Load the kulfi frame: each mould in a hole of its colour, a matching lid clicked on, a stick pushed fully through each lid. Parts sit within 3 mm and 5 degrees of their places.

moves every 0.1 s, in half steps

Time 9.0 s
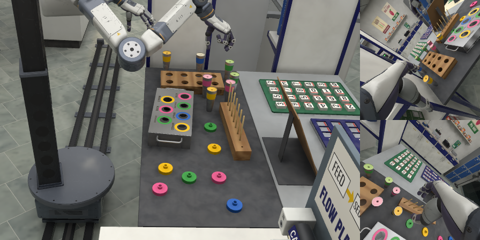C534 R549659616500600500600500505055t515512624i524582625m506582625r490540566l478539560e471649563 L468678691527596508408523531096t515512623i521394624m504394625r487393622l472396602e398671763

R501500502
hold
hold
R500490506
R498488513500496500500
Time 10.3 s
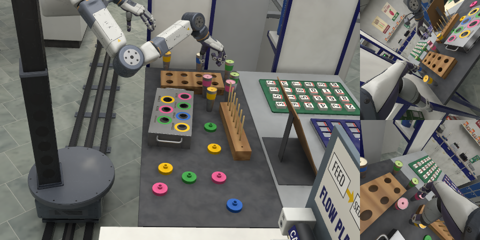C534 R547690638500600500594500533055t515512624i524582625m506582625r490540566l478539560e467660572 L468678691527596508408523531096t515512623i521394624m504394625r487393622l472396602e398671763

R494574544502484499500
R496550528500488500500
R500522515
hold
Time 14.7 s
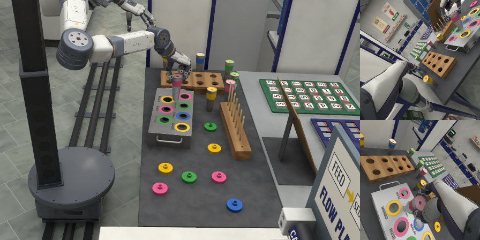C534 R510689598500600501585499552034t515523624i524572626m506571625r490543556l478542551e428632530 L468678691526596508408523531096t515512623i521394624m504394625r487393622l472396602e398670764

R451506435498496501500m500491497
R468504457498496501500t502522494m500490497
R486502481t502523494i498487497
Rm500489497
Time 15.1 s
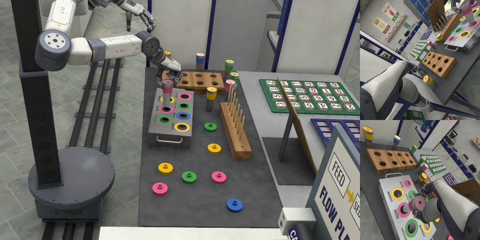C534 R503690589500600500584499555034t515523624i524572625m506571625r490543556l478542551e415633529 L467678691527596508408523531096t515512623i521394624m504394625r487393622l472396602e398671763

hold
hold
Rt502524493
hold
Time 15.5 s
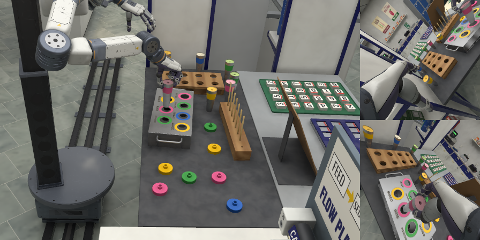C534 R503690589500600500584500555034t515523624i524572625m506571625r490543556l478542551e415633529 L467678691527596508408523531096t515512623i521394624m504394625r487393622l472396602e398671763

Rt502523494
hold
hold
hold
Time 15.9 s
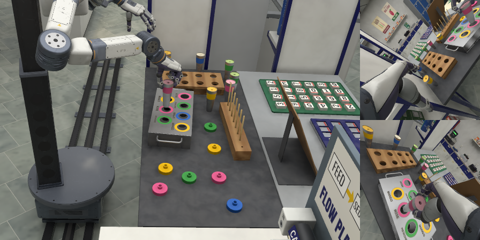C534 R503690589500600500584500554034t515523624i524572625m506571625r490543556l478542551e415633529 L468678691527596508408523531096t515512623i521394624m504394625r487393622l472396602e398671763

R499512498501500498500
R499528498503500495500
R498554499
R498568501501500498500
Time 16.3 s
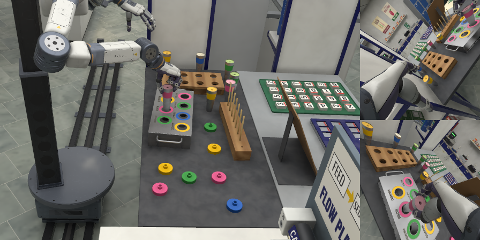C534 R503697589502600501584497555034t515523624i524572625m506571625r490543556l478542551e414635530 L467678691527596508408523531096t515512623i521394624m504394625r487393622l472396602e398671763

R500570500499500498500t502522494i499488497m500491496
R500556500
R500540500
R498528501t501517496i499491498m500493498
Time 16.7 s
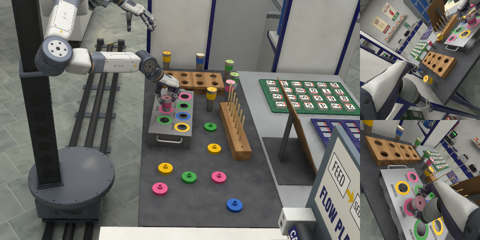C534 R503708589503600501584497554034t515522624i524572625m506571625r490543556l478542551e414639532 L468678691527596508408523531096t515512623i521394624m504394625r487393622l472396602e398671763

R500514500t500506499i499497500m500497500
Rt500499500i500501500m500501500
Rt500497500i500503500m500503500
Rt500495500i500505500m500505500
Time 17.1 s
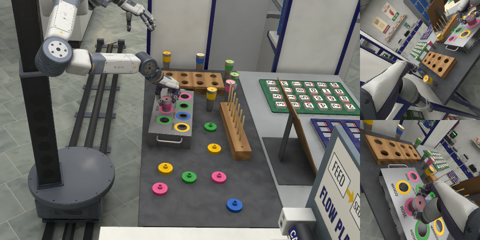C534 R503709589503600501584497554039t515520624i524574625m506574625r490543556l478542551e414640532 L468678691527596508408523531096t515512623i521394624m504394625r487393622l472396602e398671763

Rt500490500i500510500m500510500r500498504l500499504
Rt500492500i500507500m500507500r500499503l500499503
Rt500495500r500498507l501498506
Rr500500504l500500503
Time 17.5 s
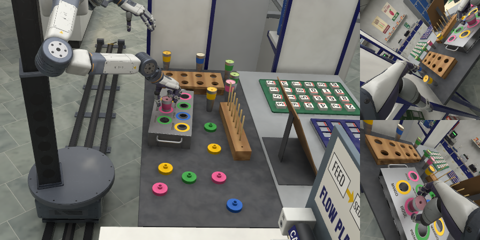C534 R503709589503600501584497554054t515512624i524582626m506581625r490541561l478540556e414640532 L467678691527596508408523531096t515512623i521394624m504394625r487393622l472396602e398671763

Rr500500504l500500503
Rr500500502l500500502
Rr500500502
hold
Rr500500502l501500501
hold
Rr500499501
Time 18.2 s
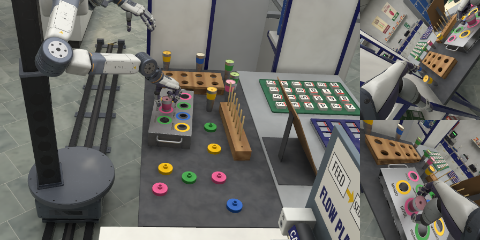C534 R503709589503600501584497554055t515512624i524582625m506581625r490541566l479540559e414640532 L468678691527596508408523531096t515512623i521394624m504394625r487393622l472396602e398671763

R500492500l500499501
R500480500
R502458501
R503436503
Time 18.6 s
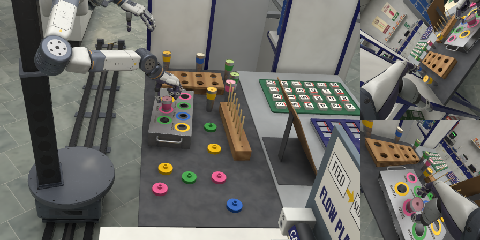C534 R503703589503600501584497554055t515512624i524582625m506581625r490540566l478539560e414638531 L468678691527596508408523531096t515512623i521394624m504394625r487393622l472396602e398671763

R521434513500504500500m500501500l501500500
R544452526501510502500
R569476540501514502500e584506508
R583496546501518502500e599510516
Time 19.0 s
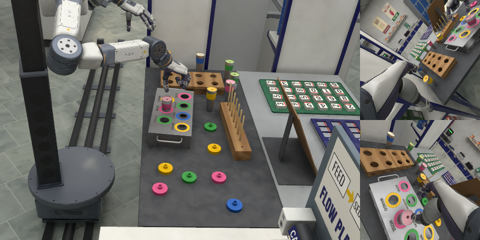C534 R512695594502600501587498549055t515512624i524582625m506582625r490540566l479539560e423637531 L467678691527596508408523531096t515512623i521394624m504394625r487393622l472396602e398671763

R587506547501520502500e594536534
R589510550500520500500e582566556
R592510554500520500500e577582575
R595508557500520500500e577580587
